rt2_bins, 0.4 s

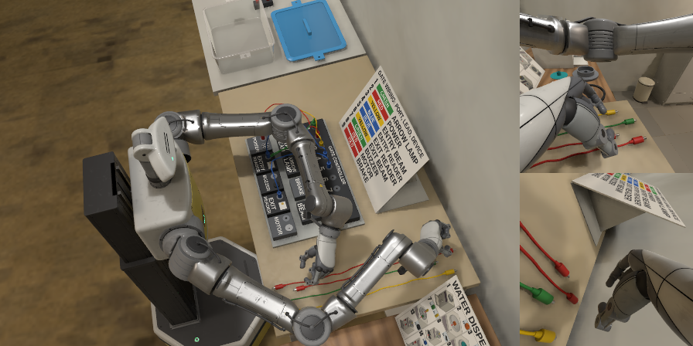R 856 -304 905, 70 -8 -71, 18 98 7, 18, tips 16 26 123, 18 75 124, 7 47 80, -11 43 71. L 400 -291 909, -65 -5 -76, -2 100 -5, 18, tips 16 -27 122, 17 -75 123, 6 -47 81, -11 -44 72. Base. Camera 319 -890 2399, 2 56 -83, 97 -22 -13

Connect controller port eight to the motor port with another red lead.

0 143 123 90 124 114 129 210 128 128 128 128 128 128 128 128 128 128 128 128 116 120 86 129 128 126 211 128 128 128 128 128 128 128 128 128 128 128 128 128 128 128
